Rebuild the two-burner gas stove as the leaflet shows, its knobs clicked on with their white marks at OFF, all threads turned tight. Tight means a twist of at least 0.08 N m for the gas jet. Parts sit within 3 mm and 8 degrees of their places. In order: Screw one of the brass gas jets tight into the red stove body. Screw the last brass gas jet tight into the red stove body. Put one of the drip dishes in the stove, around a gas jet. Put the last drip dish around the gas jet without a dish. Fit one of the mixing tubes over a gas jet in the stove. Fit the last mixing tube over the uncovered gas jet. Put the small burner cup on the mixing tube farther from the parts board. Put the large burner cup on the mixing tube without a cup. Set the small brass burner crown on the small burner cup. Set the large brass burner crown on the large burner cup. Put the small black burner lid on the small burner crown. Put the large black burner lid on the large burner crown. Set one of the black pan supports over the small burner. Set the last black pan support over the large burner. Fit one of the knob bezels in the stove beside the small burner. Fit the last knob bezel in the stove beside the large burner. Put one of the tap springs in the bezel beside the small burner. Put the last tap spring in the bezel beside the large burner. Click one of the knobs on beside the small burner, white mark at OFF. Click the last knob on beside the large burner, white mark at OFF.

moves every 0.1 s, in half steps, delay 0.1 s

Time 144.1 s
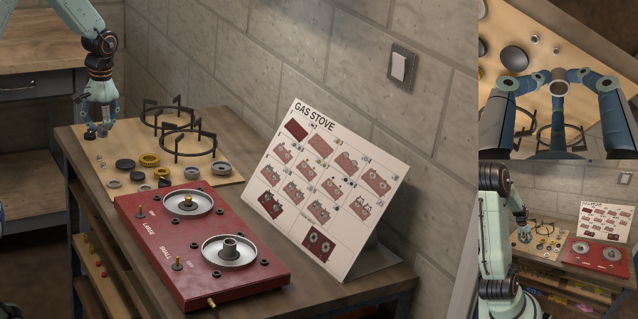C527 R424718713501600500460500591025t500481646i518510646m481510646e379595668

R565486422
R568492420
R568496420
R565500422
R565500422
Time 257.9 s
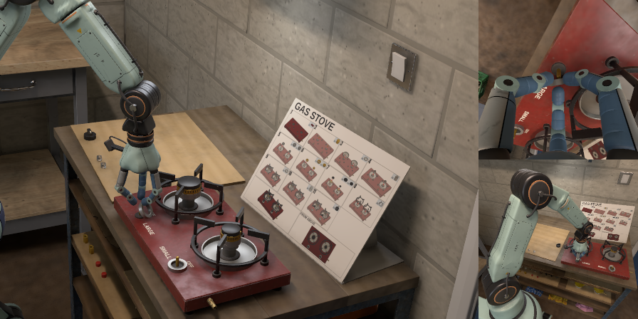C527 R457723625500600499587500549011t500486643i512507642m490506642e397600641

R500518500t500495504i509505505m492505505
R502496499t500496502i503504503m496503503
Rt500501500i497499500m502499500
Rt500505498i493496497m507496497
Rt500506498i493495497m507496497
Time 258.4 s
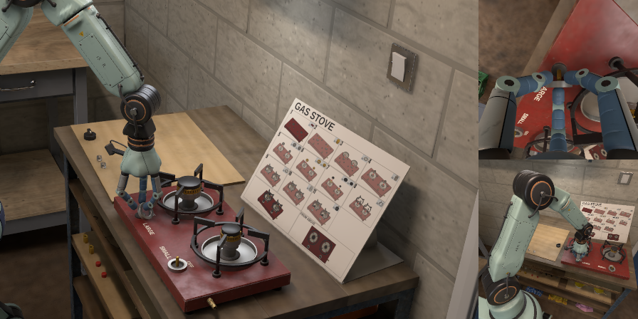C527 R458724625501600499587500549012t500486644i512507644m488507644e397600641

Rt500505498i494496497m507496497
Rt500502499i496498498m504498498
Rt500499500i500501500m501500500
Rt500497500i502502500m498501500
Rt500495500i504503500m496502500
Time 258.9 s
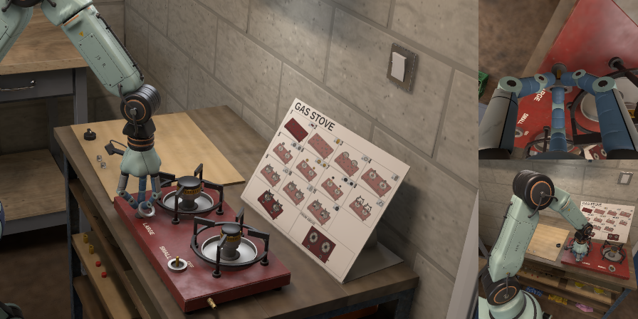C527 R458723625501600499587500549011t500486644i512506643m488506644e397600641

Rt500492501i507505501m493504501
Rt500483502i515509503m482511502
Rt500485502i514508503m485509502
Rt500489501
Ri505503501
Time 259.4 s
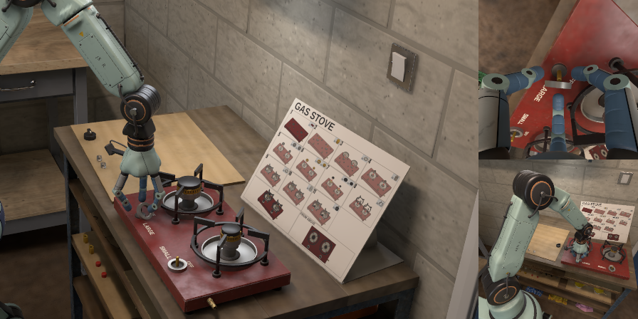C527 R457724625500600499587500549049t500467646i527516646m472516646e397600641

hold
Ri502501500
Rm499501501
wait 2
R502506496501504502500
R506512492501506502500
R506514492500506500500
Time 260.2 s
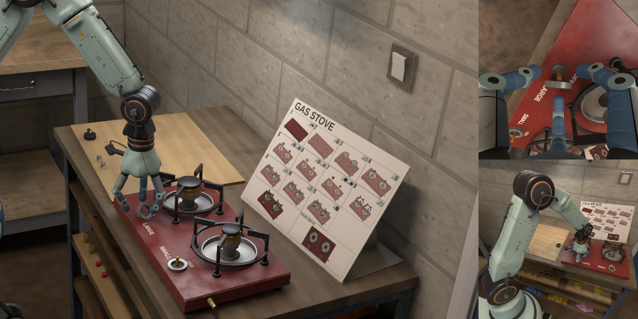C527 R458725625500600499588501547054t500466646i530517647m469518647e398601640

R506514495
R503516497500502500500
R500516500
R497510503
R495504504
